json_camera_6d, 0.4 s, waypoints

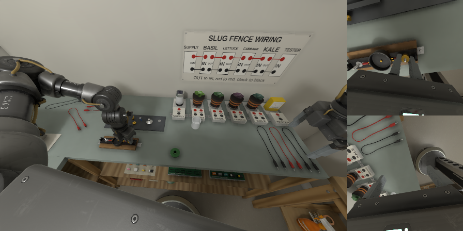R 436 77 392, 0 66 75, -18 74 -65, 110. L -246 137 637, -1 66 75, 88 35 -31, 21. Base. Camera 615, 0 -66 -75
{"right": {"position": [0.436, 0.077, 0.392], "rotation": [0.984, 0.136, -0.114, -0.177, 0.737, -0.652], "gripper": 0.110}, "left": {"position": [-0.246, 0.137, 0.637], "rotation": [0.466, -0.660, 0.589, 0.885, 0.352, -0.306], "gripper": 0.021}, "base": [0.000, 0.000, 0.000]}

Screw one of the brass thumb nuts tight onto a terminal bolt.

{"right": {"position": [0.437, 0.077, 0.392], "rotation": [0.984, 0.136, -0.114, -0.177, 0.737, -0.652], "gripper": 0.110}, "left": {"position": [-0.245, 0.137, 0.638], "rotation": [0.996, -0.066, 0.053, 0.085, 0.747, -0.659], "gripper": 0.000}, "base": [0.000, 0.000, 0.000]}
